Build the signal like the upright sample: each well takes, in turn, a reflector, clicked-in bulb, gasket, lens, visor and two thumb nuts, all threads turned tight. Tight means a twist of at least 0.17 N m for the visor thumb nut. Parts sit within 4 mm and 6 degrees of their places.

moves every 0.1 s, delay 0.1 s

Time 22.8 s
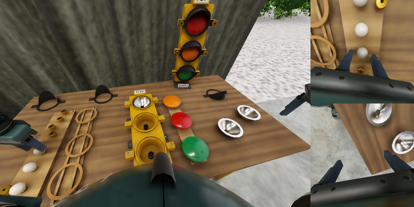C544 R615576294500600500502500600110e633546225 L385605292500600500400500506046e366540220 E503544

L500510500
L500506500
hold
hold
L500499500500500501494
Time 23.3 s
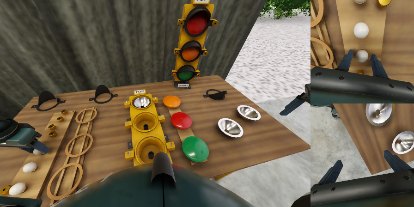C544 R615576294500600500502500600110e633546225 L385609292500600500400500506046e366539221 E503544

hold
L500500500500500500494
hold
L500500500500500500494
hold
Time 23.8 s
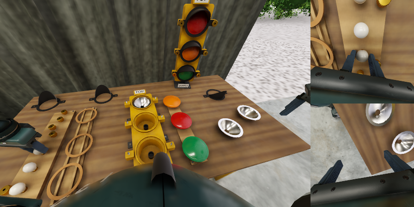C544 R615576294500600500502500600110e633546225 L385609292499600500400499506030e366539221 E503544

L500500500500500500494
hold
L500500500500500500494
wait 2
L500489500
L502478501
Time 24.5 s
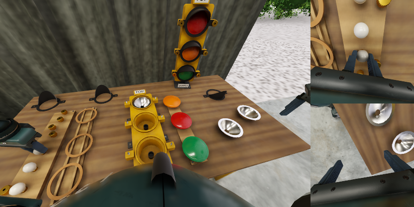C544 R615576294500600500502500600110e633546225 L385609292499600500400499506028e366539221 E503544

L515471504
L530470508
L541476512499500500500
L546482515
L548487517
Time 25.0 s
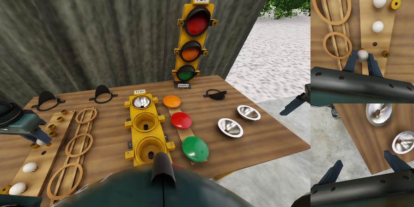C544 R615576294500600500502500600110e633546225 L399595296499600500400499505028e364540227 E503544

L548491519
L549493521
L548493523500500500500
Re500500501 L547494525e516500561
L545495526
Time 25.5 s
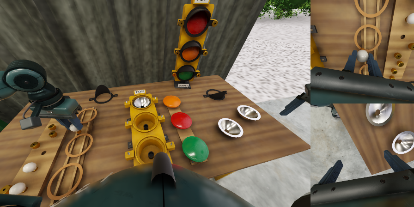C544 R615576294500600500502500600110e633546225 L425590307499600500400499505028e366543257 E503544

L545496528
L544497530
L543498532
L542498533
L542499534e537497540
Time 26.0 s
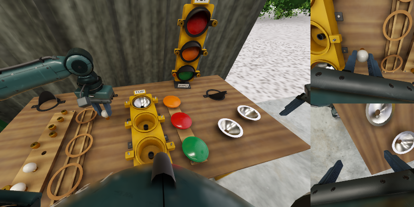C544 R615576294500600500502500600110e633547225 L450588323499600500400499505028e382543286 E503544

L540500536e539496535
L538501537e540498531
L537501539e543497527
L536503540
L533504539
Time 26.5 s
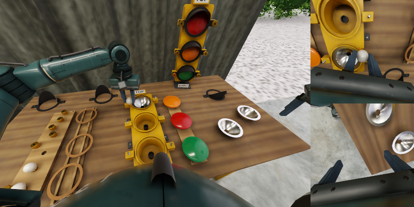C544 R615576294500600500502500600110e633547225 L471588343499600499400499505028e404542305 E503544

L524506530
L516508521
L507506511
hold
L499500501
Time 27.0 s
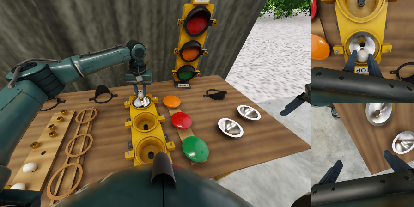C544 R615576294500600500502500600110e633547225 L481591354499600500400499505028e420542311 E503544

hold
L500501500500500500490
L500507500
L500514500
L499517500
L499518500
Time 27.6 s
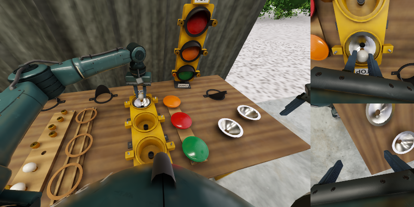C544 R615576294500600500502500600110e633547226 L481594354499600500400499505028e420544311 E503544

L500519500
L500519500
L500518500
L500515500
L500511500
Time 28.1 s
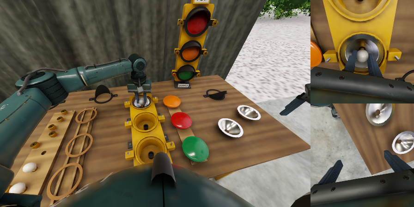C544 R615576294500600500502500600110e633547225 L481604354499600500400499506028e419549311 E503544

L500508500
L500509500
L500513500
L500516500
L499518500
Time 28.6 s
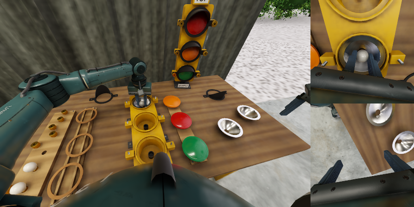C544 R615576294500600500502500600110e633547226 L481607355499600501400499506028e420551311 E503544

L499518500
hold
hold
L499512500e498501499
L499505500
L499501500
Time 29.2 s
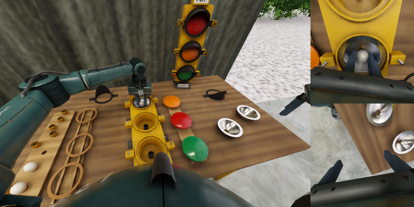C544 R615576294500600500502500600110e633547226 L481607355499600501400499506028e420550312 E503544

L500498500
L500497500
hold
hold
L500497500499500500510
L500497500499500500508
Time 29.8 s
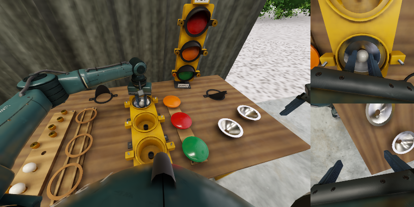C544 R615576294500600500502500600110e633547225 L481607354499600500400499506028e419550311 E503544

hold
hold
L500493500
L500479500
L492469501
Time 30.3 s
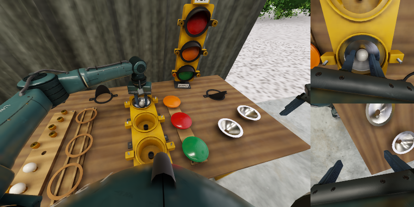C544 R615576294500600500502500600110e633547225 L481605354499600500400499506036e420549311 E503544

L477469502500502500500
L462476503500503500500
L453487502500503500500e467492487
L450496501500503500500e464496483
L450502498500503500500e466500481
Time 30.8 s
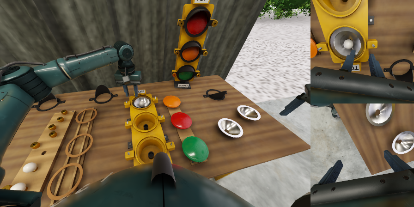C544 R615576294500600500502500600110e633547225 L466591356499600500400499509036e409543307 E503544

L449505496500503500500e466501479
L450507494500503500500
L451509491500504500500
L451511489500504500500
L453512487500503500540
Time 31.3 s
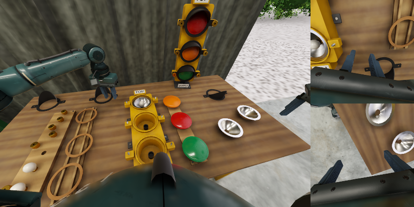C544 R615576294500600500502500600110e633547225 L439594353500600500401500515036e391544295 E503544

L453513485500503500540
L455514482500503500540
L458516481500503500540
L465516484500502500540
L475515488500502500540
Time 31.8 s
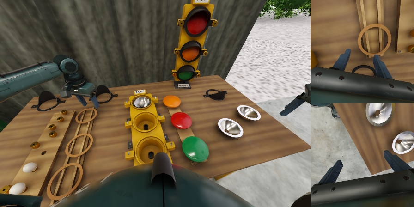C544 R615576294500600500502500600110e633547225 L414602345500600500402500521065e376547279 E503544

L486511493499501500536
L494506497
hold
hold
hold
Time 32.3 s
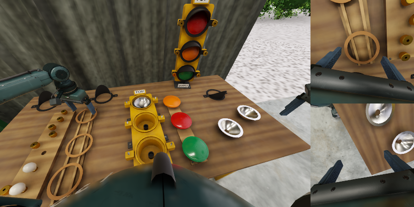C544 R615576294500600500502500600110e633547225 L407606341500600500403500523110e373548274 E503544

L501506498501500501500
L501512496
L501516497
L500516499
L500510500e500500500
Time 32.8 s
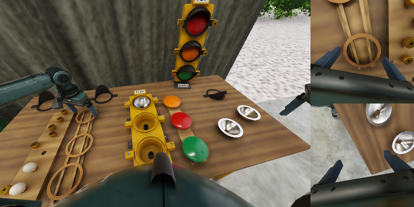C544 R615576294500600500502500600110e633547226 L407611340499600501403499523110e373549273 E503544

Le500496501
hold
L500500500
hold
L500500500500500500497
hold
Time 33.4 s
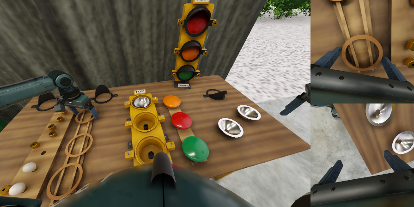C544 R615576294500600500502500600110e633547226 L407613340499600500403499523110e373548273 E503544

hold
L500500500500500500497
hold
L500500500500500500497
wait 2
L500500500500500500497
